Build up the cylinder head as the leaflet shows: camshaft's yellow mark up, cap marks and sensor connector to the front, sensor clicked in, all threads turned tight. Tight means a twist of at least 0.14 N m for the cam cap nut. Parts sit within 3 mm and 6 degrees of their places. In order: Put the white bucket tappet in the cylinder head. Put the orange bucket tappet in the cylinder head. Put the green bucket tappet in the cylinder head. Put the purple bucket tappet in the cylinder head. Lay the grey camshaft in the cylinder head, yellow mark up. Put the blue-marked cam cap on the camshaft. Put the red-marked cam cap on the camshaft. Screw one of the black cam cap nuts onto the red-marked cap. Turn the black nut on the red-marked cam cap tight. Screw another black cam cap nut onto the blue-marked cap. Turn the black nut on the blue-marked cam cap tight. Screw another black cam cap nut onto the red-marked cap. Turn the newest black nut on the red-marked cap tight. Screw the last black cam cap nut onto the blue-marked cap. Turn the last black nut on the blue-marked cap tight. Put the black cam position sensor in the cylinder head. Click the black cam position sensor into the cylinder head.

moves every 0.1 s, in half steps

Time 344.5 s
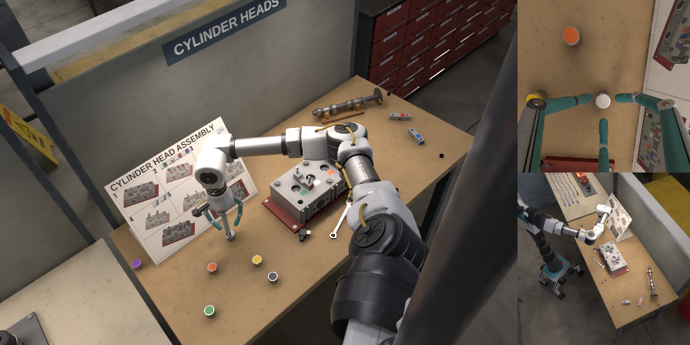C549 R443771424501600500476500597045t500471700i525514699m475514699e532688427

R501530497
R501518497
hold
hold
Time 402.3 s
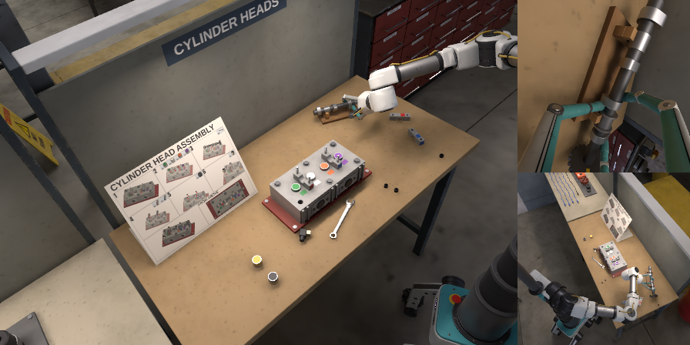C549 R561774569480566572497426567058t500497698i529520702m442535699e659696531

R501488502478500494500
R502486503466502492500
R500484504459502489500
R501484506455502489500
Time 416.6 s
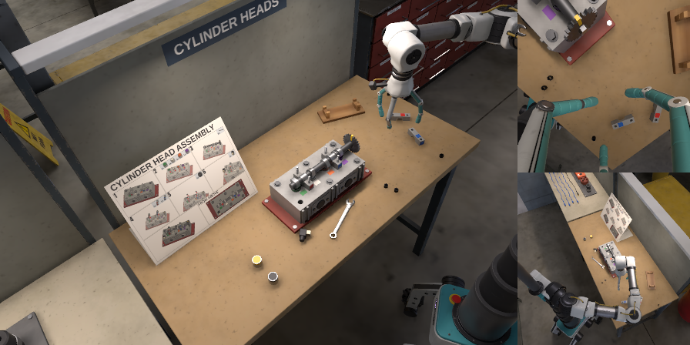C549 R585744508501600506555494584087t500483699i541524699m426542699e666679537

R623584571494574501500
R616588567493572504500
R605584560495564503500
R590572553496554505500
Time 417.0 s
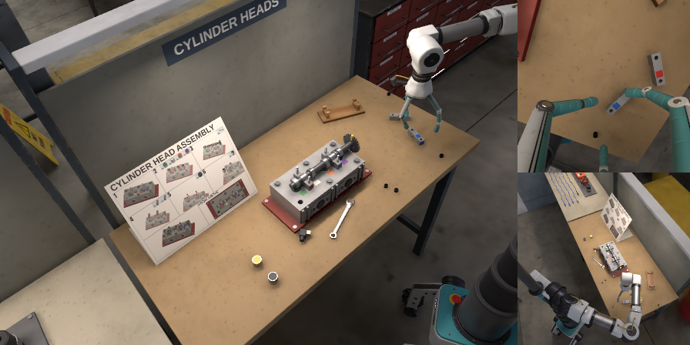C549 R605760520501600502585498553087t500483699i541524699m426542699e690672537

R565552537498540504500
R543534524499528503500
R522518510
hold
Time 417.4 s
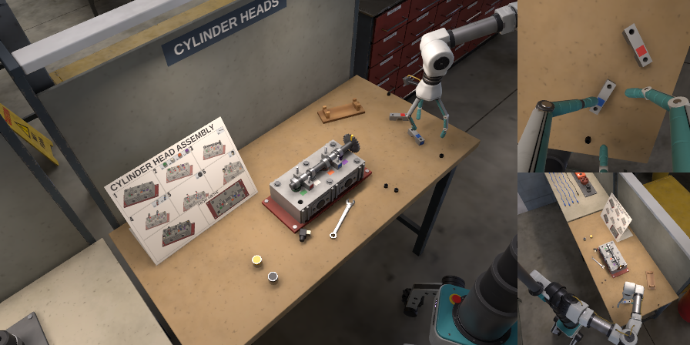C549 R614767525500600500594500535087t500483699i541524699m426542699e698667535

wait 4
R501498497
hold
R501500497
hold
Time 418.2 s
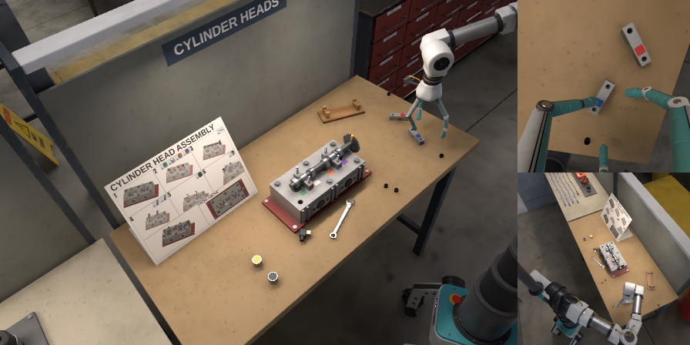C549 R615768525500600500594500535087t500483699i541524699m426542699e699667535

hold
hold
Rt500489500i490494500m509495500
Ri484491500m523487504
Rt500492500i487492500m523487503
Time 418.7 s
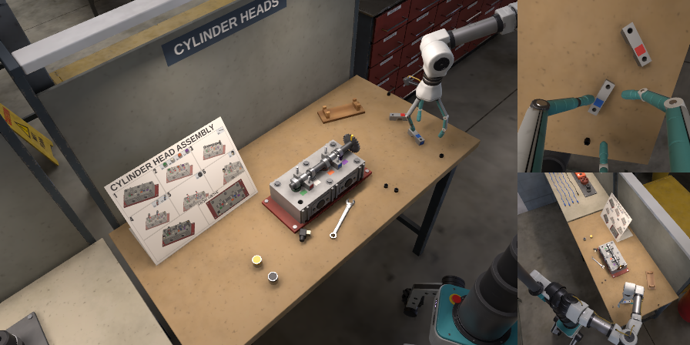C549 R615768525500600500594500535078t500473699i531518699m437536701e698667535

Rm523487501
Rm523487499
Rm520488498
Rm514492498
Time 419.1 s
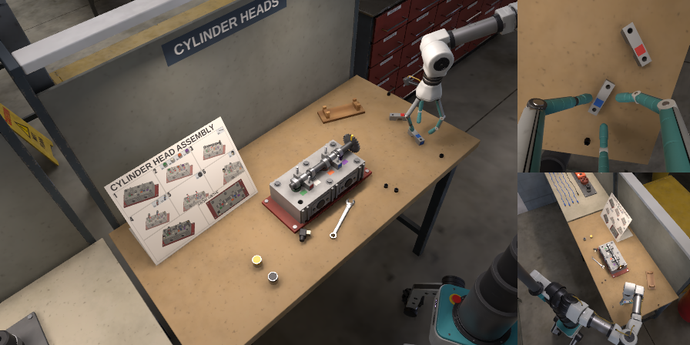C549 R615768525500600500594500535050t500471699i525515699m468518701e698667535

Rm507496498
hold
hold
R501508497i499500500
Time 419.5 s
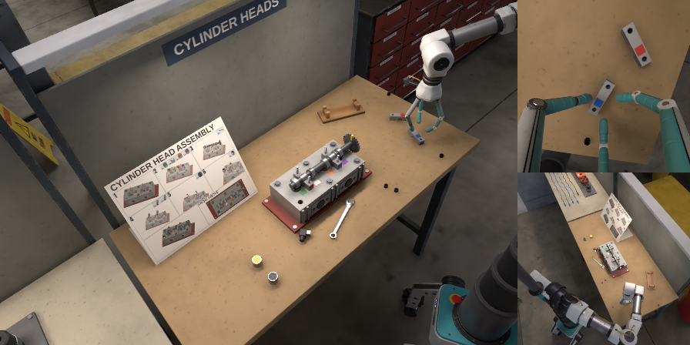C549 R615768525500600500594500535045t500471699i525515699m475514699e698667535

R503518498
R503532498
R503538498
R502538496
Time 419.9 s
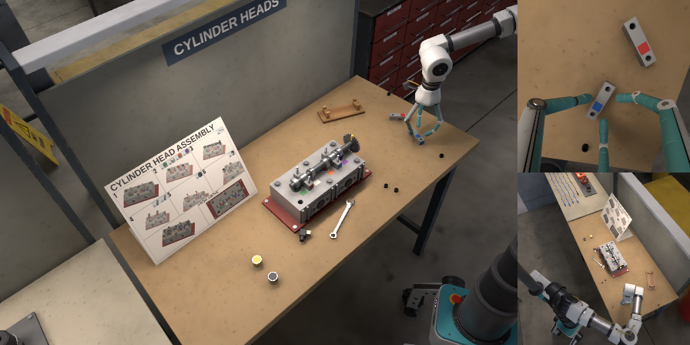C549 R615774526500600500594500535045t500471699i525515699m475514699e698669535

R502530496
R502518496
R501508497
hold
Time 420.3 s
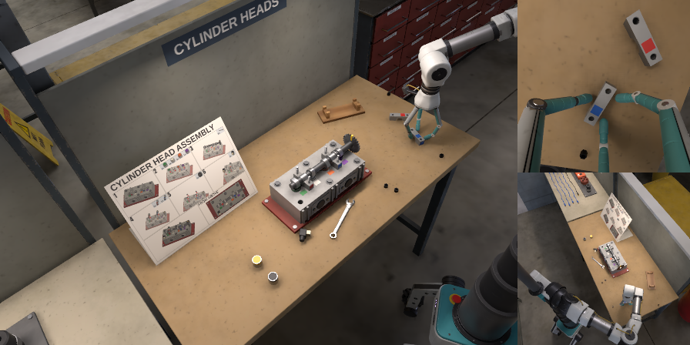C549 R615778525500600500594500535045t500471699i525515699m475514699e697670535

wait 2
Rt500503500i498498500m502499500
Rt500505500i496497500m504498500
Rt500505500m504498500
Rt500505500i496498500m504498500
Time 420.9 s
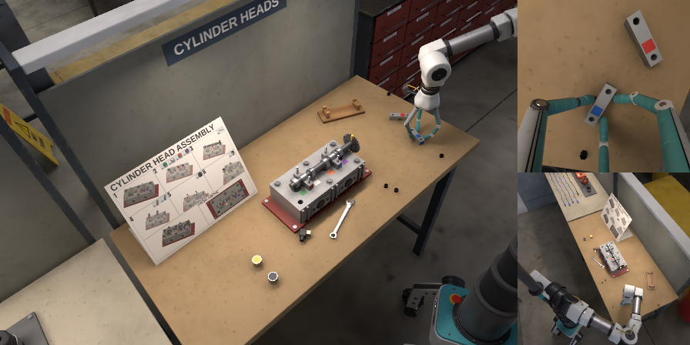C549 R615778525500600500594500535036t500476699i521512699m478513699e697671535

Rt500505500i496498500m504498500
Rt500505500i496498500m504498500
Rt500505500i496498500m504498500
Rt500499500i500499500m504497500
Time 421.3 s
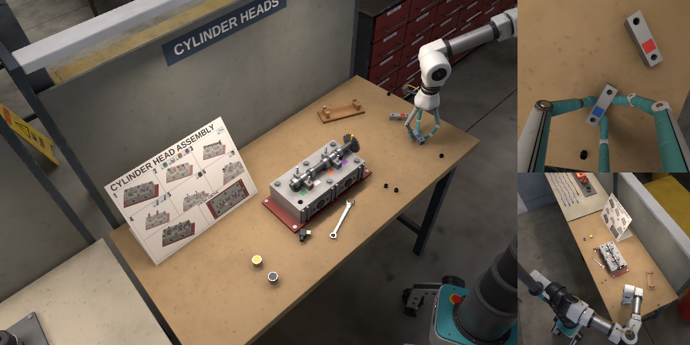C549 R615778525500600500594500535028t500481700i517511700m482511700e697671536

Ri501500500m504497500
Rm504496500
Rt500503499i498499499m501498499
Rt500507498i493495498m506496497
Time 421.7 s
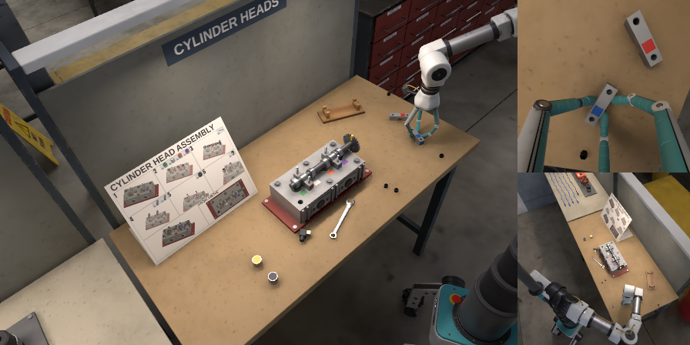C549 R615778525500600500594500535026t500479700i517511699m486509700e697671535

Rt500511497i488492496m511493496
Rt500512496i488492495m512492495
R501494497t500513496i492493497m508491496
R501484497i497493498m504490497
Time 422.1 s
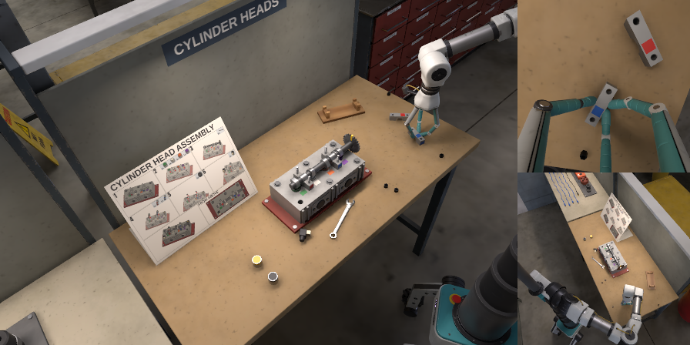C549 R615778525500600500594500535016t500480699i509508697m493509697e697671535

R497470495i498493499m502490498
R478454485500498500500i498492499m502489498
R453438474498496501500
R422426457498490501500
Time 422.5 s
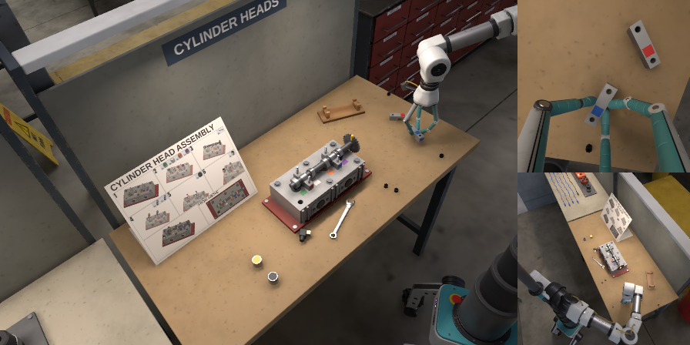C549 R612771524500600500593500536016t500480699i509508698m492508697e695671536

R398418445498488501500i494493497m507492497
R386414436500486500500
R380412435500486500500
R378410436501484502500
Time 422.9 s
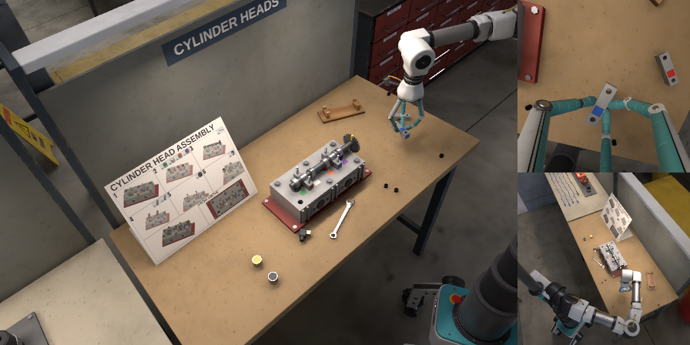C549 R593757514499600499590501543015t500480699i508508697m494509697e679679537

R380412435501484502500
R378414436501486502500
R376418432500486500500
R373430430498484501500m504491497
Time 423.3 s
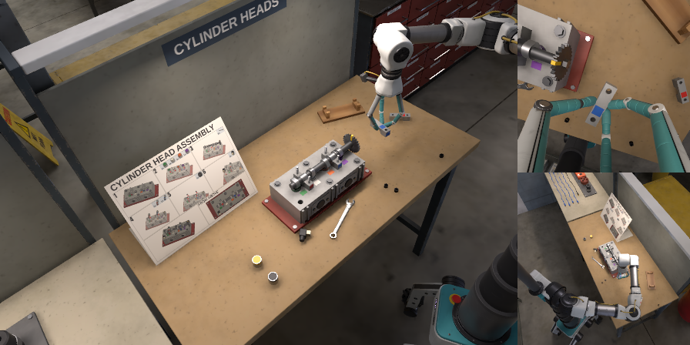C549 R571742503499600499586502551015t500480699i508508697m494509697e654683534

R369446427499484503500
R364470427499484503500
R364490427501484502500
R377508434501486502500
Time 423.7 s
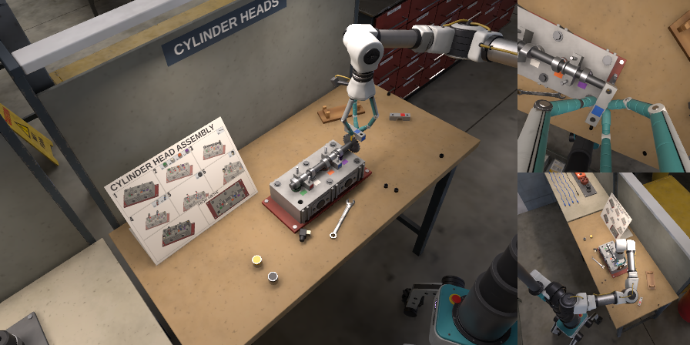C549 R547736491499600498581502559015t500480699i508508697m494508697e629683524

R398518443502488503500
R429518460500492504500i496492498m504490497
R455512473
R479506487
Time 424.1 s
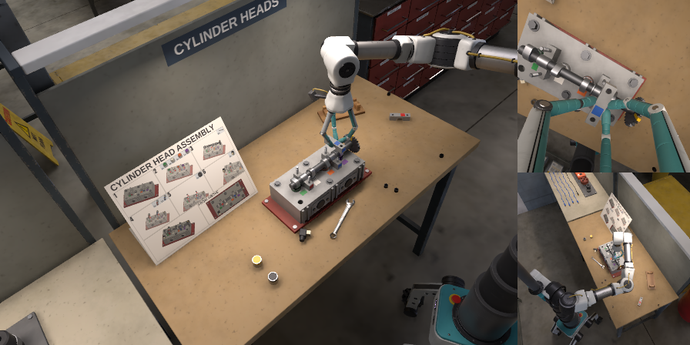C549 R532739483498600498577503564015t500480699i508508697m494508697e616683515

R492500493501498502500
hold
R501496497501500502500
Rm503489497
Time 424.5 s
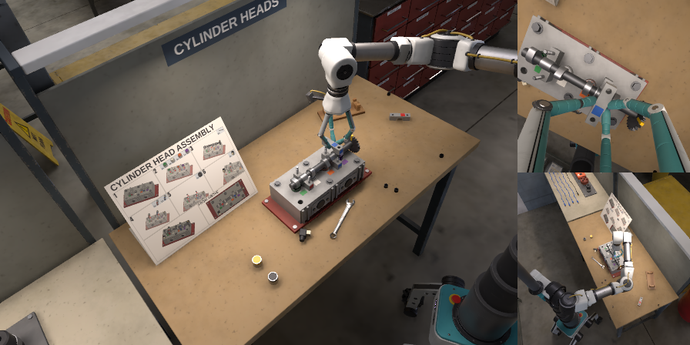C549 R531740483498600498577503564015t500480699i508508697m494508697e615683515

hold
R502498496
R501506493501502502500
R501514490501504502500
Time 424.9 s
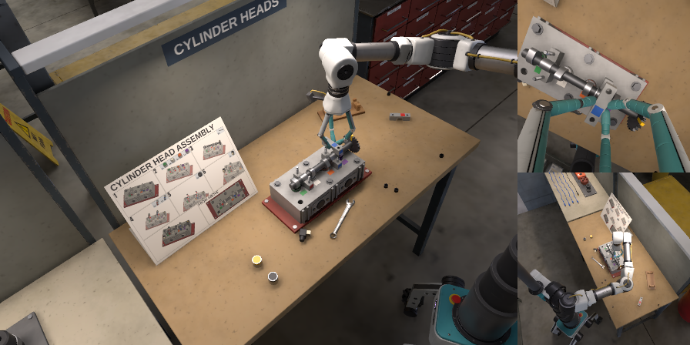C549 R531740483497600498577503564015t500480699i507508697m493508697e615683515

R502522492
R502526495
R501528497
R501528497
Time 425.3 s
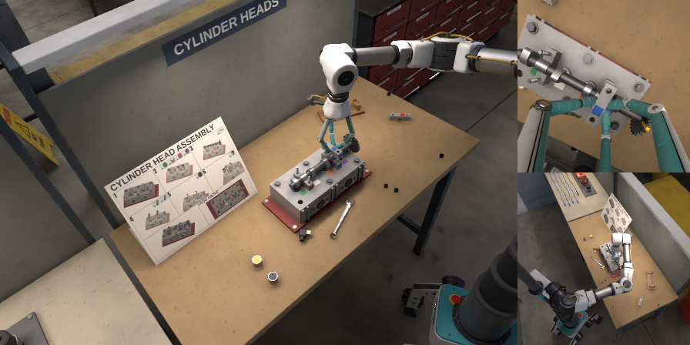C549 R531745482497600498578504563014t500480699i507508697m493508697e616686514

R502526496
R502522496i498492498
R501514497
hold
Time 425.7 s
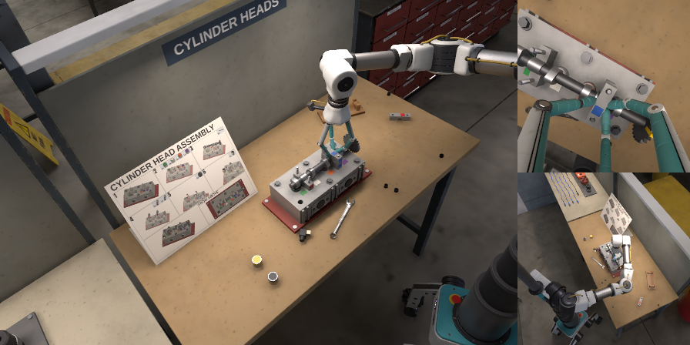C549 R531749482496600498578504563014t500480699i507508697m494508697e616687514

hold
R501502497502502499500t500510497i498494498m502493498
Rt500503499i499498499m501497499
Rt500499500i501500500m499500500
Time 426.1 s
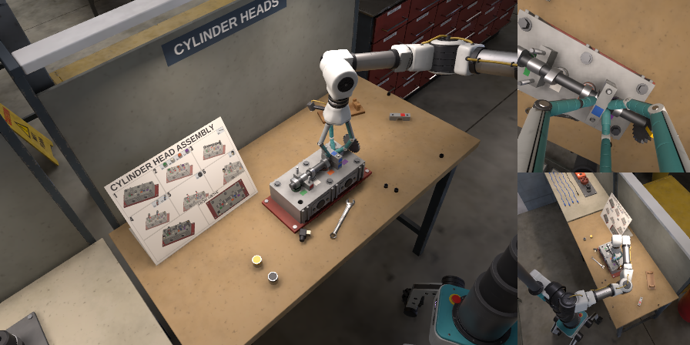C549 R531749482496600499578504562015t500480699i508509697m493509697e616687514

Rt500498500i501500500m499500500
Rt500498500i502500500m498500500
Rt500498500i503501500m497500500
Rt500495501i507503501m492503501
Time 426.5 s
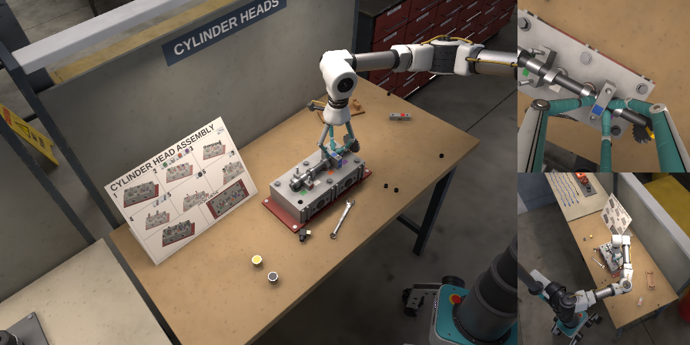C549 R531749482497600499578503562020t500478699i510510697m491510697e616688514

Rt500494501i509503502m488504502
Rt500495501i508502502m490503502
Rt500499500i506501501m494501501
Rt500501500
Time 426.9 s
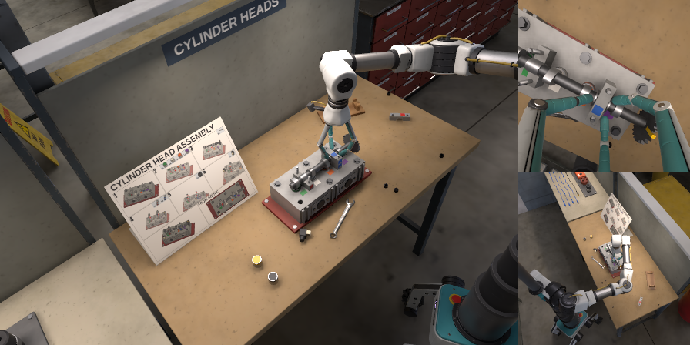C549 R531749482497600499578503562037t500472700i519512699m479513699e616688514

Rt500501500m499499500
Ri501500500
Rt500502500
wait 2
R501484497
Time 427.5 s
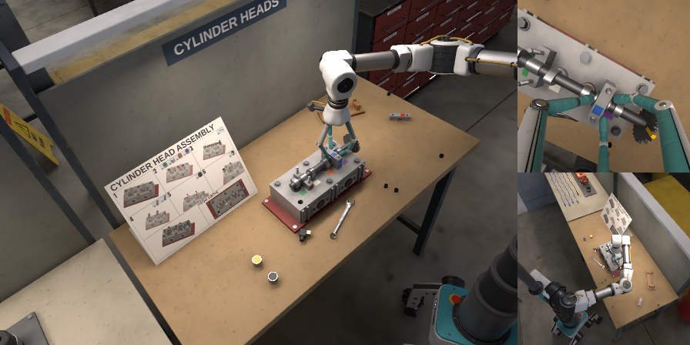C549 R531749482497600499578503562037t500475700i521513699m478512699e616688514

R504470500500498500500
R521454516500494500500
R543448540500488500500
R574456570502480499500
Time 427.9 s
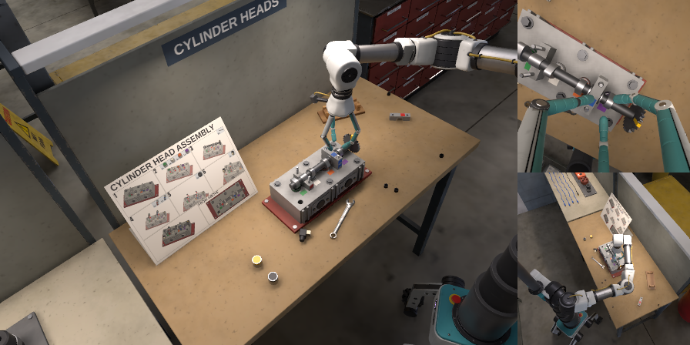C549 R535742486497600499576503565037t500475700i521513699m478512699e619685517

R599470593501474497500
R615490609501470497500
R620506614499468498500
R620524614499466498500
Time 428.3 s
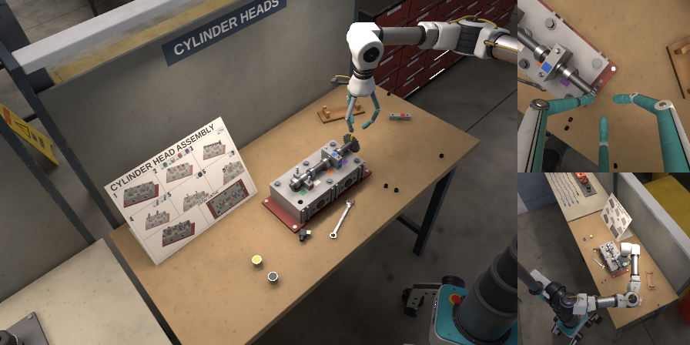C549 R554741506497600499562503578037t500475700i521513699m478512699e638682529

R616538611501464497500
R614550608501464497500
R611556607501466497500
R613560606502468499500
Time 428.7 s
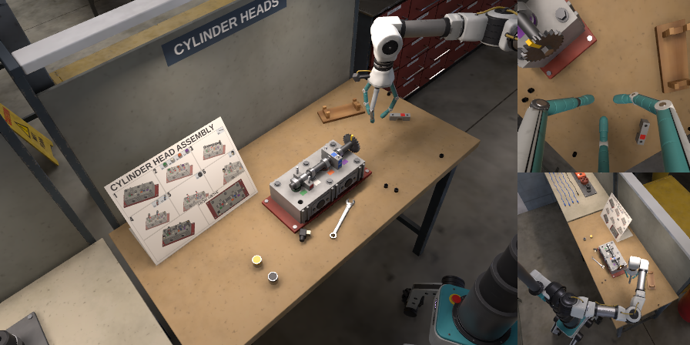C549 R574750525499600498544502590037t500475700i521513699m478512699e661680536

R611560607502468499500
R613560606502466499500
R609560603502468499500
R600554595502470499500
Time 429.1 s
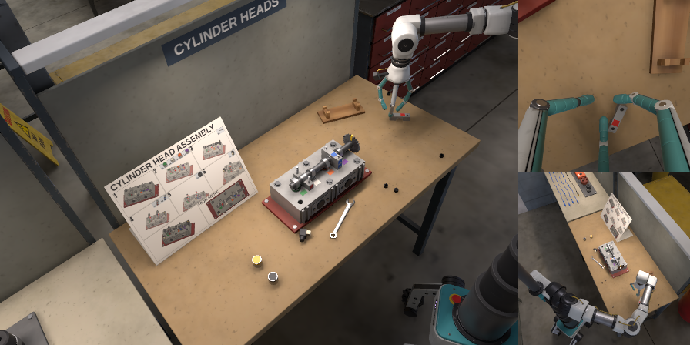C549 R594761544499600499526501597037t500475700i521513699m478512699e680677537

R586546582502474499500
R564532560502480499500
R542522538502488499500
R523510519
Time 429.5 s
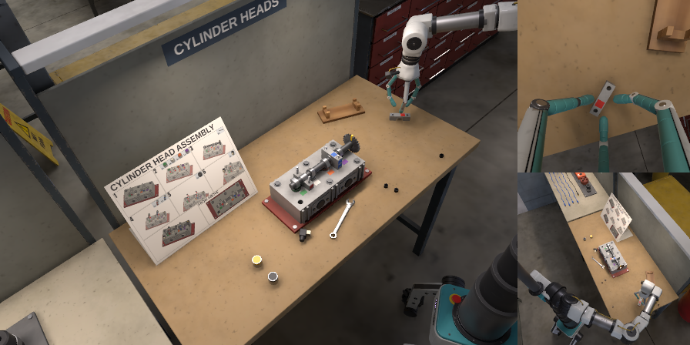C549 R604768555500600499515501599037t500475700i521513699m478512699e689673537

R510502506
hold
hold
hold
R501508497500498500500t500497500i503501500m497502500
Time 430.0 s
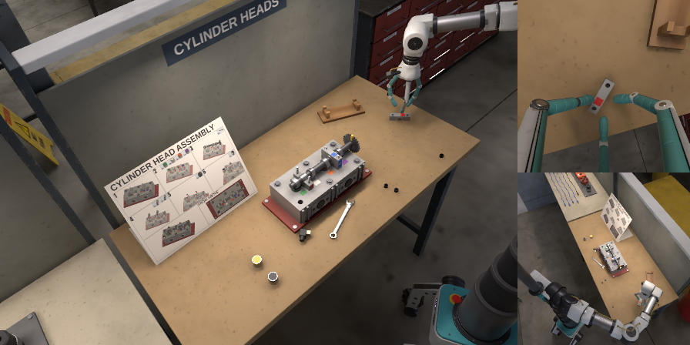C549 R605768555500600500515500599037t500475700i522513699m478512699e690673537

R501520497
R501534497i502501500
R499540498t500499500i501501500
R501538497
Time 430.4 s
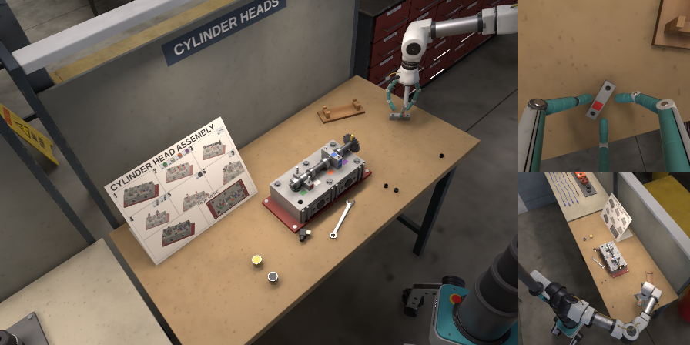C549 R605774555500600499514501599044t500472700i524514699m475514699e689675536

R501530497
R501518497
hold
hold
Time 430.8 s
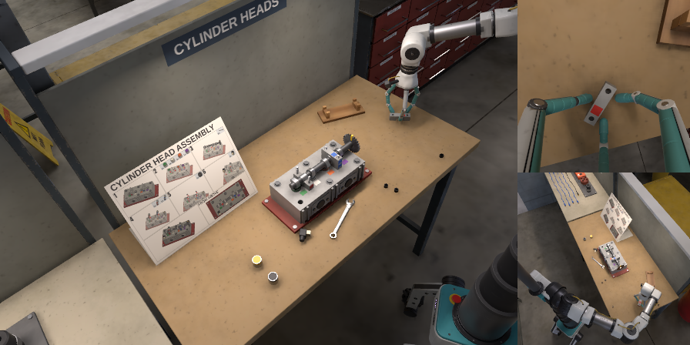C549 R605778555500600500514500599044t500472700i525514699m475514699e688677536

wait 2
Rt500505500i496498500m504498500
hold
Rt500505500i496498500m504498500
Rt500505500i496497500m504498500
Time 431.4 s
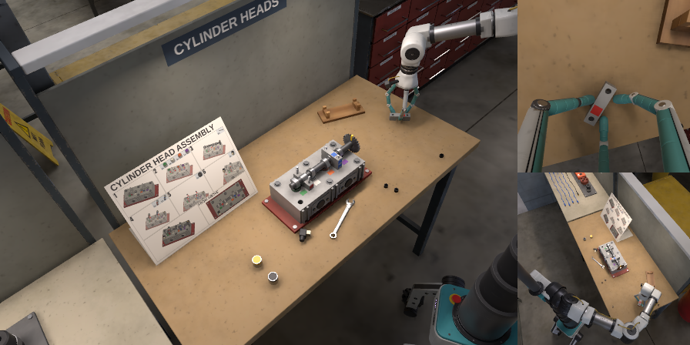C549 R605778555500600500514500599035t500477700i521512699m479512699e688677536

Rt500505500i496497500m504498500
Rt500505500i496498500m504498500
Rt500501500i500499500m504497500
Ri501500500
Rm504497500
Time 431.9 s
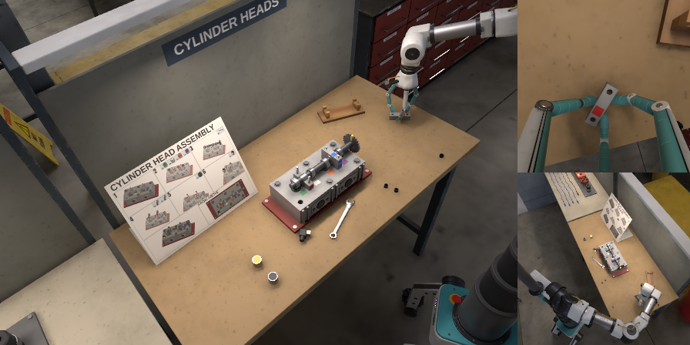C549 R605778555500600500514500599027t500479700i518511700m484510700e688677536

Rm504497500
Rm504496500
Rt500506498i495497498m503496498
Rt500510497i490494497m507494496
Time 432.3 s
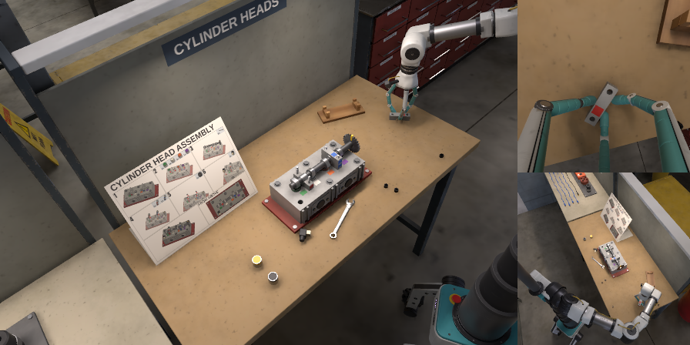C549 R605778555500600500514500599025t500480700i517510699m487509700e688677536

Rt500514495i486492495m512491494
R502490496t500513496i491492497
R502478496i496492498m507490497
R490462487500502500500i500492499m504489498
